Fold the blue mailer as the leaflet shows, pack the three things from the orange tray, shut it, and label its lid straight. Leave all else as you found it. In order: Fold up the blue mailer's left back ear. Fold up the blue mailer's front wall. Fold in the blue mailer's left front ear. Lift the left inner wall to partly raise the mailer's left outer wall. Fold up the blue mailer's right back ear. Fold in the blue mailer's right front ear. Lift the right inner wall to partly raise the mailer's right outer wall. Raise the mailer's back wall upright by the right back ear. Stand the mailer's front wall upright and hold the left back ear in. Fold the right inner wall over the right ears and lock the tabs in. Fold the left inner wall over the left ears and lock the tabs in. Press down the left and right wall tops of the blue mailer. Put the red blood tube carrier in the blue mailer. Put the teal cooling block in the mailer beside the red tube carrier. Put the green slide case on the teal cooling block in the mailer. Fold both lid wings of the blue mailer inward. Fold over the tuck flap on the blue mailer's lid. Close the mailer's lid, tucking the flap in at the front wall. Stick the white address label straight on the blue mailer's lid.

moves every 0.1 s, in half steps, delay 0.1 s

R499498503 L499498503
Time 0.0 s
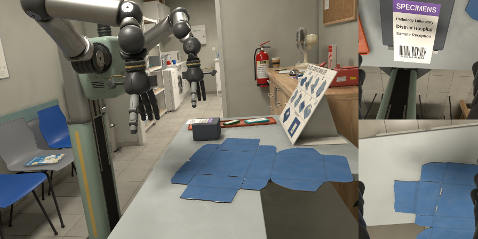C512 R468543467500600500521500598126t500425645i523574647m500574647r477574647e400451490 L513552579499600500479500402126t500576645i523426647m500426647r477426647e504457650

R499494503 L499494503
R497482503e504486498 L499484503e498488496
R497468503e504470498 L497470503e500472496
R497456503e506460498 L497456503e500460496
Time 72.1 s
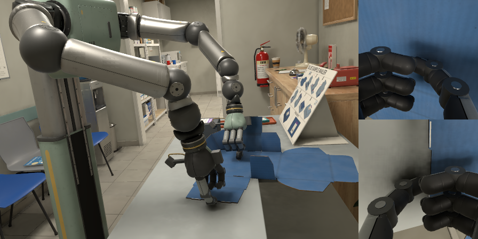C512 R513589428522597506535486593000t500502644i523511608m500511608r477511608e430488415 L541590499495593463543535583000t500499644i523488608m500489608r477489608e521481585

R505494522t500496502
R506498519502500499500
R504498516504500498500t500501500
R504498516506500498500
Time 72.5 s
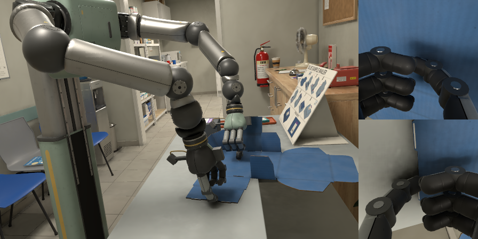C512 R514588431522597507535485592000t500497646i523511608m500511608r477511608e431489415 L541590499495593463543535583000t500499644i523488608m500489608r477489608e521481585

R504498514t500503499
R503498512t500505498
R502496510 Lt500519507
R502492510t500507497
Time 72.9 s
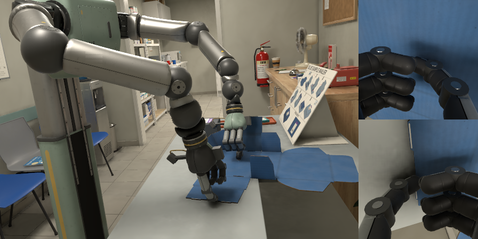C512 R514588432523597508535484592000t500495647i523511608m500511608r477511608e431489415 L541590499495593464543535583000t500499645i523488608m500489608r477489608e521481585

R502488510t500508496
R502486510t500509496
R503482512502498499500t500510495
R505478511504498498500t500511495
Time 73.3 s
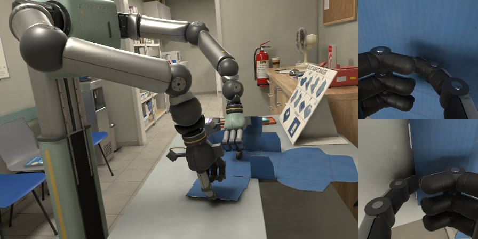C512 R514586432523597508535484592000t500495647i523511608m500511608r477511608e430488415 L541590499495593464543535583000t500499644i523488608m500489608r477489608e521481585

R505474513t500512494
R507472517t500513494
R509472520t500514493
R509474522500500500500
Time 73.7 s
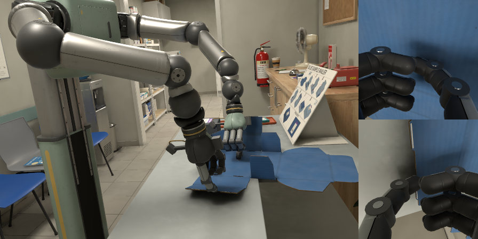C512 R514581433523597509535483592000t500496647i523511608m500511608r477511608e430486414 L541590499495593464543535583000t500500644i523488608m500489608r477489608e521481585

R510474524498500501500t500514492
R511476526498500501500e520486507
R510482524498500501500t500512493
R506490519498500501500
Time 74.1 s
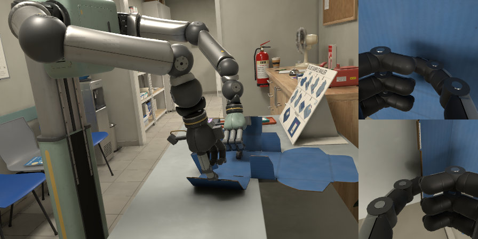C512 R515576435522597507535485592000t500502643i523511608m500511608r477511608e431483414 L541590499495593464543535583000t500500644i523488608m500489608r477489608e521481585

R499508503502500499500 Lt500518507
R491526484506498498500
R487538475
R488542477
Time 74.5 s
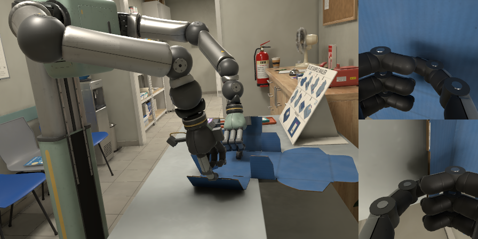C512 R515578433523597508535484592000t500508640i523511608m500511608r477511608e431483413 L541590499495593464543535583000t500500644i523488608m500489608r477489608e521481585

R488546481498500501500t500502500
R491544484494502502500t500501500
R494530492t500500501
R497512499498500501500t500498502
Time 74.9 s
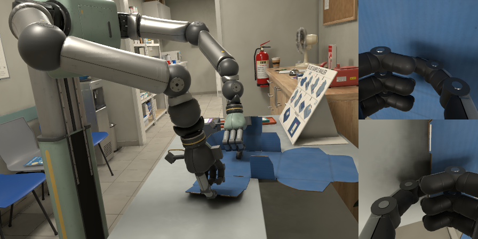C512 R513588428522597506535486592000t500509640i523511608m500511608r477511608e430487414 L541590499495593464543535583000t500500644i523488608m500489608r477489608e521481585

Rt500493504
Rt500492504
Lt500518508
hold
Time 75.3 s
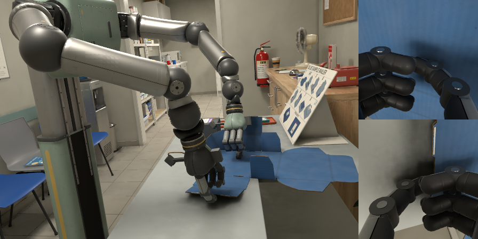C512 R512589428522597506535486593000t500503644i523511608m500511608r477511608e430488414 L541590499495593464543535583000t500500644i523488608m500489608r477489608e521481585

hold
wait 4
R502498510
R504498520
R507498523
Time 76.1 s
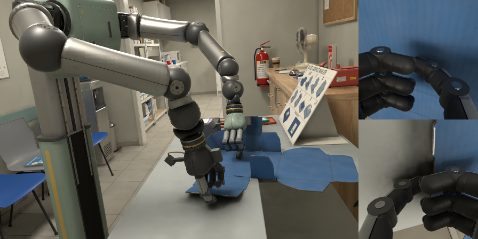C512 R513589429522597506535486592000t500501645i523511608m500511608r477511608e430488415 L541590500495593464543535583000t500499644i523488608m500489608r477489608e521481585

R505498517502500499500
R500492506513498495500
R497488497528494488500
R497484493539492484500
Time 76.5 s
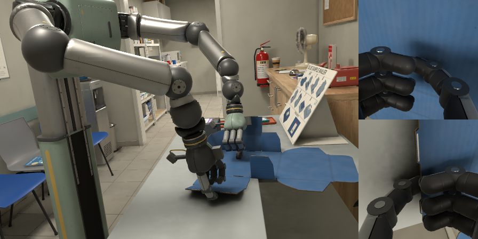C512 R514588432523597510535482592000t500500645i523511608m500511608r477511608e430488414 L541590500495593463543535583000t500499644i523488608m500489608r477489608e521481585

R497482493548492480500
R498478496552490478500
R501474502553490477500
R506470508553490477500
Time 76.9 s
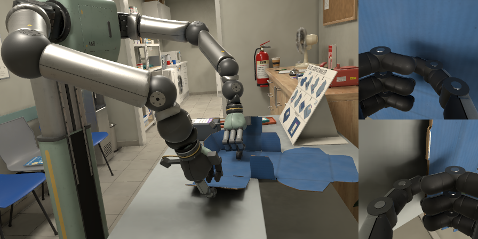C512 R513584431534584543524449582000t500500645i523511608m500511608r477511608e421490412 L541590500495593464543535583000t500499644i523488608m500489608r477489608e521481585

R507470517552490478500
R511462526539494484500
R513454536522496491500
R518446549506498498500
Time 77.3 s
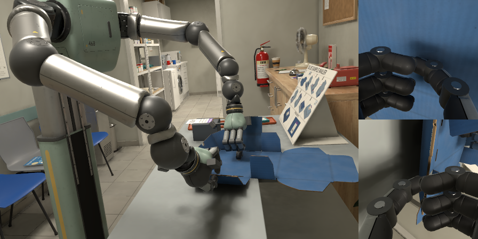C512 R515576435541558571509421560000t500500645i523511608m500511608r477511608e424495414 L541590500495593464543535583000t500499644i523488608m500489608r477489608e521481585

R522442558493502503500e484478483 Lt500519507
R525442565480504509500e489468483
R529446574471506512500e508472492
R532456580467506514500
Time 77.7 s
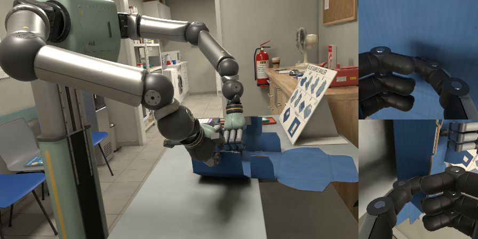C512 R519565446540562568511423563000t500500645i523511608m500511608r477511608e420490411 L541590499495593464543535583000t500500644i523488608m500489608r477489608e521481585

R532466582467506514500
R532478580472504512500
R528490571478504509500
R516498543487502505500
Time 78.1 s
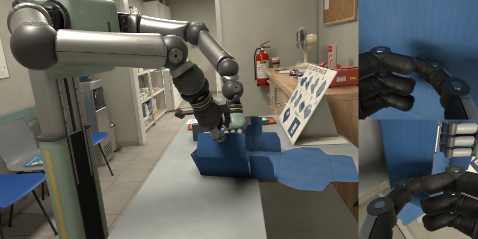C512 R526557463536579549521442579000t500500645i523511608m500511608r477511608e428486413 L541590499495593464543535583000t500500644i523488608m500489608r477489608e521481585

Rt500501500 Lt500518508
hold
hold
hold
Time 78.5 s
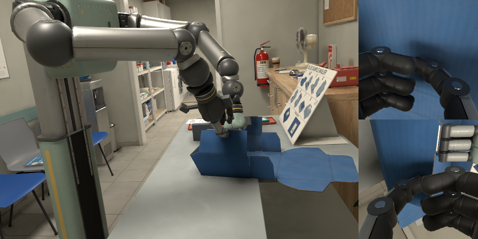C512 R528557468534583544523447582000t500501645i523511608m500511608r477511608e433486415 L541590499495593464543535583000t500500644i523488608m500489608r477489608e521481585

R484502463504500498500 L492522508503498501500
R469504422509498496500 L492526508503496501500
R461510402511498495500 L490526507503496501500
R461512403507498497500t500499500 L490528507503496501500
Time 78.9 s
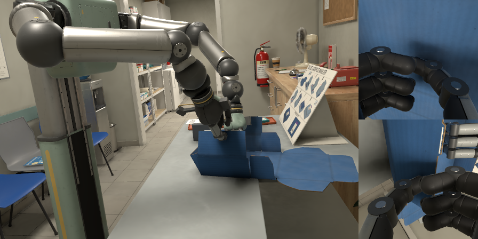C512 R525558460535581547522444580000t500501645i523511608m500511608r477511608e427486413 L541590500496593463541535584000t500498644i523488608m500489608r477489608e521482585

R469488416500500500500 Lt500520508
R477460436491502504500
R507440486479504507500e516456496 Lt500521508
R539440531471506508500
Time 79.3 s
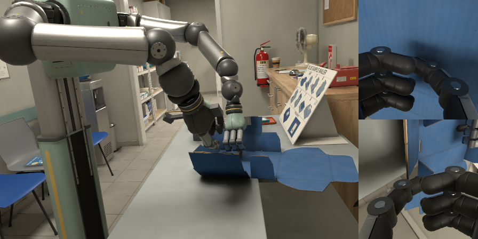C512 R518555441536581547521444580000t500500645i523511608m500511608r477511608e419482408 L541590500497593463540535585000t500498643i523488608m500489608r477489608e521482585

R573474550472504501500 Lt500522509
R595514545479504491500 L492528506
R602538535485504485500 Lt500522509
R601544529486502482500 Lt500523509
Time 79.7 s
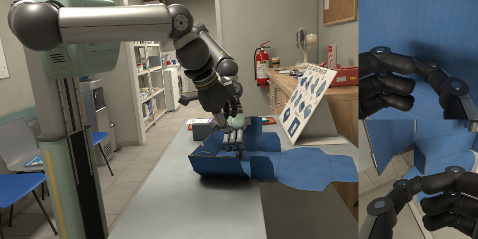C512 R532550448537588530525459588000t500500645i523511608m500511608r477511608e433478413 L541591500496593463540535585000t500498643i523488608m500489608r477489608e521482585

R601548529485502480500
R599548528487502479500
R588558524489502483500 Lt500524509
R570568516490502487500
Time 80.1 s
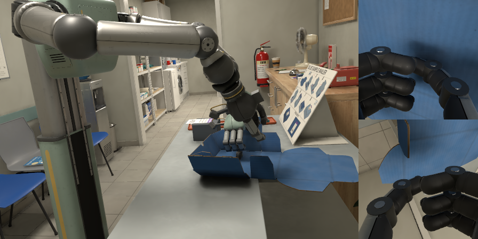C512 R554559454549584522520465591000t500500645i523511608m500511608r477511608e447484424 L541591500496593463540535585000t500498643i523488608m500489608r477489608e521482585

R542578506
R516578497498500494500 Lt500525510
R501566493
R493552494
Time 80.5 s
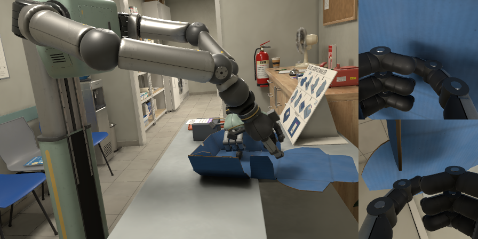C512 R565575456554582518519467593000t500500645i523511608m500511608r477511608e454492435 L541591500496593463540535585000t500498643i523488608m500489608r477489608e521482585

R495528498 Lt500526510
R499508498
Lt500526509
hold
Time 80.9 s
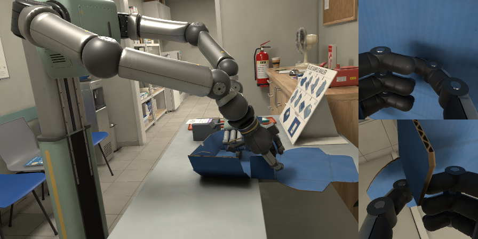C512 R564582455555582518518468593000t500500645i523511608m500511608r477511608e454496437 L541590500496593463540535585000t500498644i523488608m500489608r477489608e521482585

hold
hold
R499502498
hold
Lt500526509
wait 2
R495496504501500502500
R488490507e498488490
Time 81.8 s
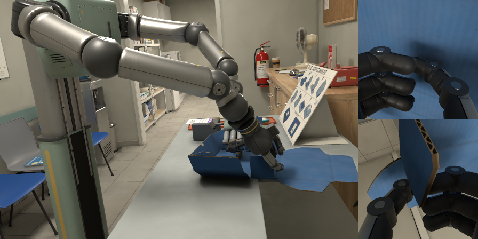C512 R564582455555582518519467593000t500500645i523511608m500511608r477511608e454496437 L541590500496593463540535585000t500499644i523488608m500489608r477489608e521482585

R482478508502500504500
R478470509502500506500
R471468512503500507500 Lt500527509
R463470516503500507500
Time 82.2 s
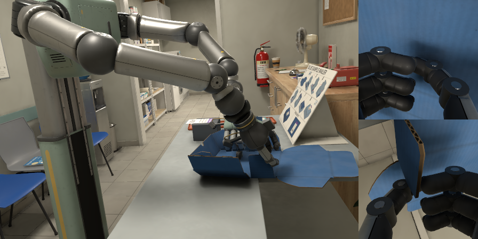C512 R560578457553583518520467592000t500499645i523511608m500511608r477511608e452493433 L541590500496593463540535585000t500499644i523488608m500489608r477489608e521482585

R453474518504500509500t500501500
R448482522505500511500
R445492523505500511500
R443502524505500511500
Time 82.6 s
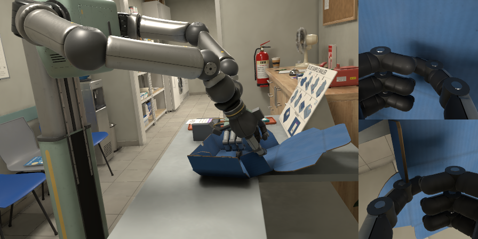C512 R552571460549585520522466591000t500501645i523511608m500511608r477511608e447490427 L541590500496593463540535585000t500499644i523488608m500489608r477489608e521482585

R445510523504498509500t500499500
R448516520505498511500
R455522517517496515500t500497501 L492530508
R466524512532494519500t500495502
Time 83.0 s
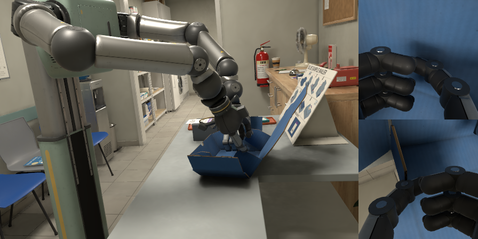C512 R541570465543587523523465591000t500504643i523511608m500511608r477511608e442490423 L541590500496593463540535585000t500499644i523488608m500489608r477489608e521482585

R473528507536494519500t500494503 Lt500526509
R479532507536496518500t500493504
R488528503522498510500t500491504
Rt500491505
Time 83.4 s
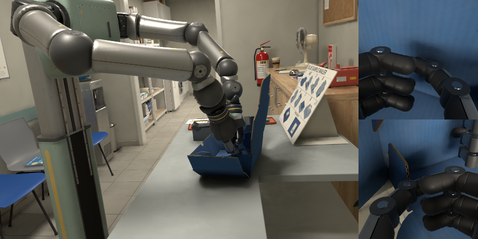C512 R535573468531583545525447581000t500507641i523511608m500511608r477511608e442492423 L541590500497593463540535585000t500500644i523488608m500489608r477489608e520482585

R501516497
R501516497501500502500t500489506
Rt500485507
Rt500483508 L492524508
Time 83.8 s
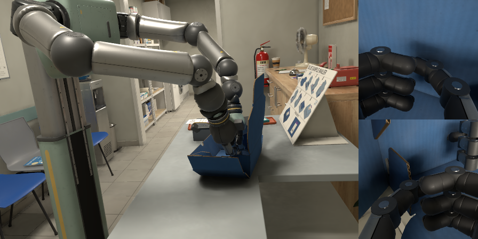C512 R534573468530582548525444579000t500509640i523511608m500511608r477511608e442493424 L541590500497593463540535585000t500499644i523488608m500489608r477489608e520482585

R501514497t500482508 L492496508t500525509
Rt500481508 L492464512504498498500
Rt500483508 L497440523503494481500t500521507
Rt500481508 L499430533502492464500t500502501e513444551
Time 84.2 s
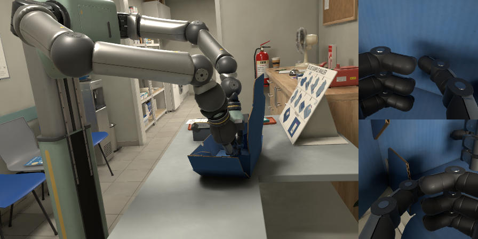C512 R534573467530582548526444579000t500507642i523511608m500511608r477511608e442493424 L540587501497593464540534585008t500514651i523488608m500489608r477489608e521480587

Rt500488504 L498440546501488450500t500486495e509452553
Rt500502499 L495458554499484442500t500482494e503476538
Rt500508497 L493470555500482439500t500483494e501496517
Rt500509497 L497472554500484439500t500489496e498506501
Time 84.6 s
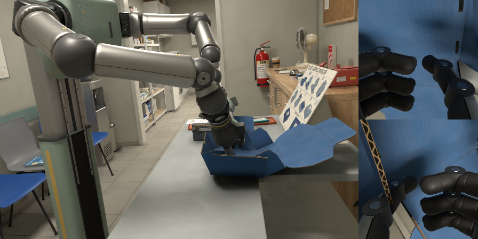C512 R535575467530582548526444579003t500490649i523511608m500511608r477511608e442493424 L541575510532589466541519589005t500511649i523488608m500489608r477489608e523470598

L498476553500484439500e498520486
Rt500504498 L499480550501484441500e494542476
Rt500502499 L497488529502490462500e496540480
L498496510
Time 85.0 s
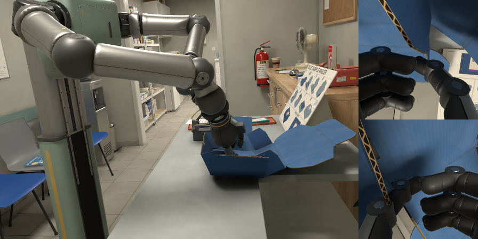C512 R535575467530582548526444579000t500499646i523511608m500511608r477511608e442494424 L542569521570566473534503594000t500501646i523488608m500489608r477489608e523474597

hold
hold
hold
hold
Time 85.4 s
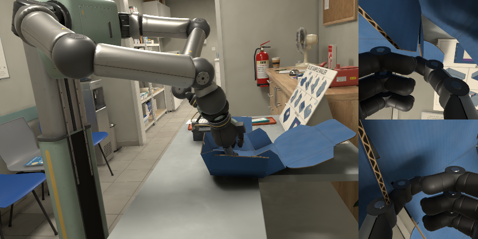C512 R535575467530582548526444579000t500499645i523511608m500511608r477511608e442493424 L542568523574562474533500594000t500500646i523488608m500489608r477489608e523477597

L497498503
hold
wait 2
Lt500503501i500500504m500499504r500499504
Lt500521506i500491521m500491521r500490521
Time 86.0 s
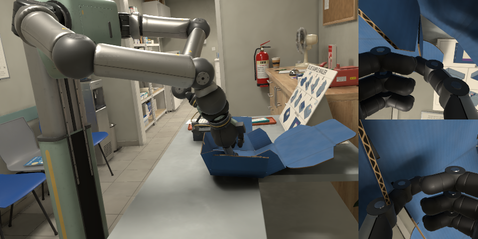C512 R535575467530582548526444579000t500499645i523511608m500511608r477511608e442494424 L542568523574562474533500595000t500500646i523488608m500489608r477489608e523477597

Lt500544507i500467537m500467537r500466537
Lt500559503i500451533m500451533r500450533
Lt500554496i500449516m500449516r500448516
Lt500537493
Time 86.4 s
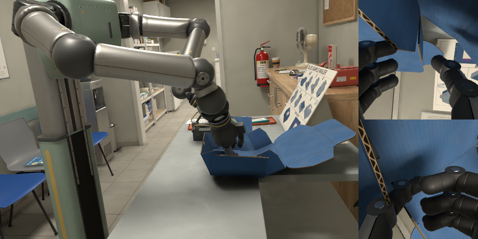C512 R535575467530582548526444579000t500499645i523511608m500511608r477511608e442494424 L542568523574562474533500595058t500535653i523459645m500459645r477459645e523477597

Lt500523492i500485498
Li500494499m500494499
hold
Lt500498498i500504500m500503500r500502499
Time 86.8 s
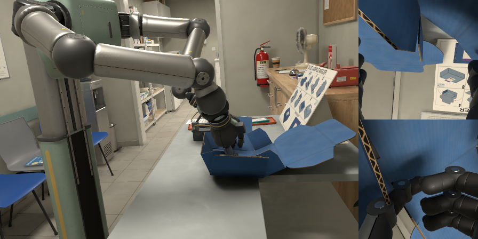C512 R535575467530582548526444579000t500499645i523511608m500511608r477511608e442494424 L542568523574562474533500595126t500572646i523427647m500427647r477427647e523477597

Lt500487503i500517505m500517505r500516504
Lt500480505i500519505m500519505r500519505
Lt500479505i500519504m500519504r500519504
Lt500484503i500516502m500516502r500518502
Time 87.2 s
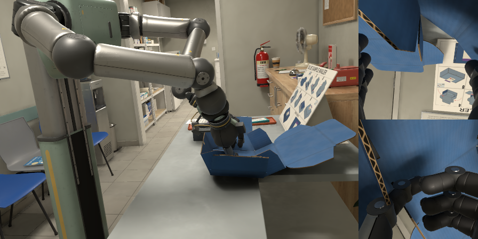C512 R535575467530582548526444579000t500499645i523511608m500511608r477511608e442494424 L542568523574562474533500595108t500564647i523439650m500438650r477439650e523477597

Lt500489501i500512501m500512501r500513501
Lt500491500i500510500m500510500r500511500
Lt500492499i500508499m500508499r500508499
Lt500491499i500506499m500506499r500507499
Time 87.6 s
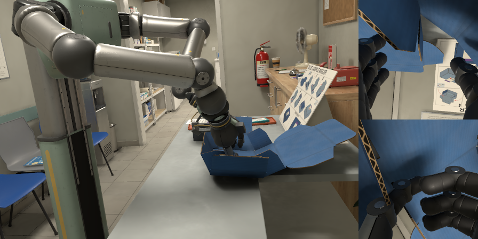C512 R535575467530582548526444579000t500499645i523511608m500511608r477511608e442494424 L542568523574562474533500595076t500548650i523456652m500455652r477457652e523477597

Lt500490497i500506498m500506498r500506498
Lt500489497i500506498m500506498r500506498
Lt500489496i500506498m500506498r500505498
Lt500492497i500506498m500506498r500505498
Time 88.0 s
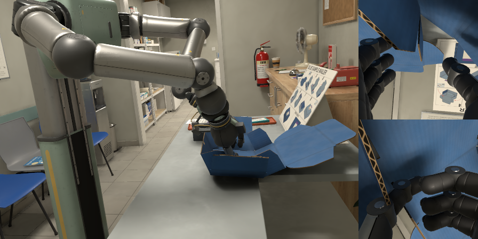C512 R535575467530582548526444579000t500499645i523511608m500511608r477511608e442494424 L542568523574562474533500595056t500537648i523464650m500464650r477465650e523477597

Li500505498m500506498r500505498
L496498502i500505498m500505498r500504498
Lm500503498
Li500502499
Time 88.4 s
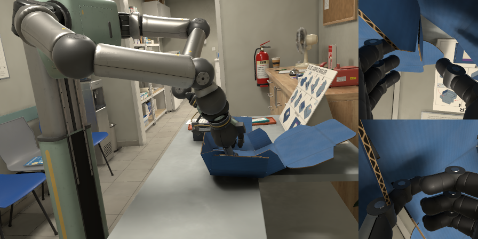C512 R535575467530582548526444579000t500499645i523511608m500511608r477511608e442494424 L542568523574562474533500595042t500530645i523470648m500471648r477471647e523477597

hold
hold
R508484508488492503500 L498480490497500514500
R518472516476482506500 L498466475495500528500
R529474527466472508500 L502482464493500544500
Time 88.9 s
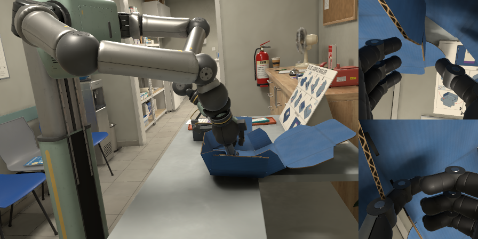C512 R536573468527585545523449583000t500500645i523511608m500511608r477511608e444492425 L541566521570566473532504595040t500530645i523472647m500472646r477472647e523476598

R530486529461468510500 L502506454490500559500
R521490519473478507500 L503514446488500564500e500492506
L503516445488502564500e500504494
L498516440486502565500e499514481
